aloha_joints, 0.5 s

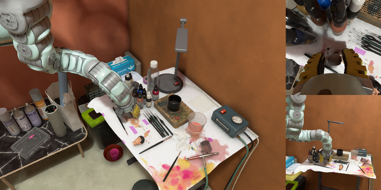R joints -31 -3 -31 32 -41 -36 71, 390 218 723, -13 34 -93, 94 35 0, 43. Torso joints 564. Camera 859 -178 1406, -50 52 -69, 71 70 0
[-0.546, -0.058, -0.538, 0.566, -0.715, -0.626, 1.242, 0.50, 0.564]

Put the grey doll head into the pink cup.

[-0.546, -0.058, -0.538, 0.566, -0.716, -0.626, 1.242, 0.27, 0.564]
